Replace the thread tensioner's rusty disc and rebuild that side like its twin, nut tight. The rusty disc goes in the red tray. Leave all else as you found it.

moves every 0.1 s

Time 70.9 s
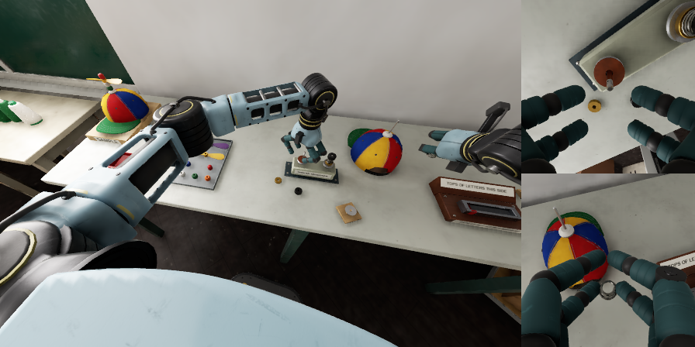C554 R618583334536564567588500453001t519490629i519507628m481515631r481484631e625546225 L533611350500600500570500429036t519526611i519474610m481474611r481526611e461558322 E517554

L499523499
L499524499
L498520499
L498514499t500495499i500505499m500504499r500496499
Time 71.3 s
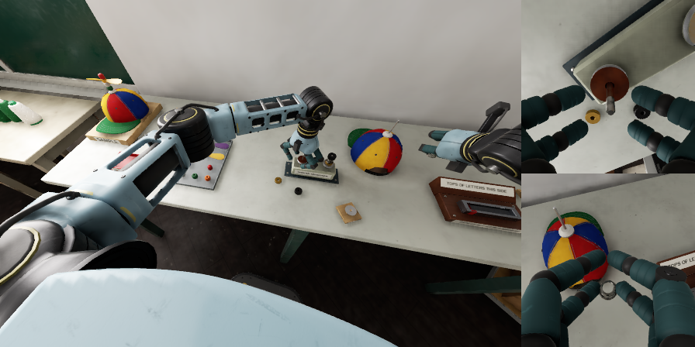C554 R618583334536565567588500453001t519490629i519507628m481515631r481484631e625546225 L533618350500600500570500429036t519526611i519474610m481474611r481526611e462562321 E517554

L498507499t500489499i500511499m500510499r500490499
hold
Lt500500499i500503499m500506499r500494499
L499502500t500498498i500503498m500502498r500498498
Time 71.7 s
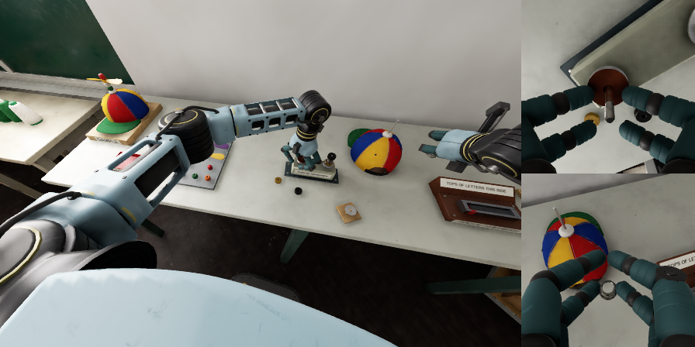C554 R618583335536564567588500453001t519490629i519507628m481515631r481484631e625546226 L533620350500600500570500429021t519519610i519481610m481482610r481518610e462562322 E517554

L499502500t500497497i500504497m500503497r500497497
Lt500494498i500506497m500505496r500495496
Lt500494498i500507497m500505497r500495497
hold
